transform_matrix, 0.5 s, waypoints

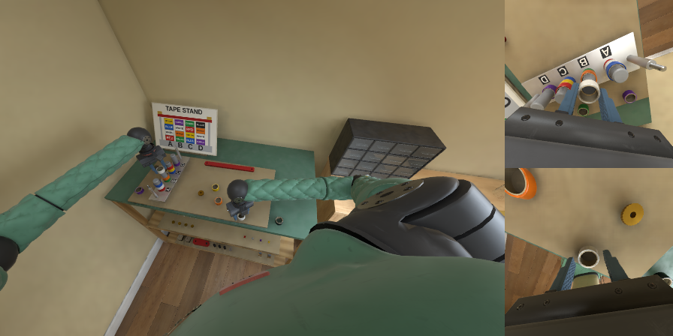R 458 -168 859, 0 0 -100, 0 -100 0, 52. L 851 96 945, 0 -1 -100, -24 97 -1, 37. Base. Camera 131 -40 1618, 56 -32 -77, -50 -87 0
right matrix: 1.000 0.002 -0.001 0.458 0.002 -1.000 -0.001 -0.168 -0.001 0.001 -1.000 0.859; gripper: 0.052
left matrix: -0.971 -0.238 0.001 0.851 -0.238 0.971 -0.005 0.096 0.000 -0.005 -1.000 0.945; gripper: 0.037
base: 0.000 0.000 0.000

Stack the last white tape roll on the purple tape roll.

right matrix: 1.000 0.001 0.001 0.458 0.001 -1.000 -0.004 -0.168 0.001 0.004 -1.000 0.848; gripper: 0.029
left matrix: -0.971 -0.237 -0.001 0.851 -0.237 0.971 -0.004 0.096 0.002 -0.004 -1.000 0.906; gripper: 0.052
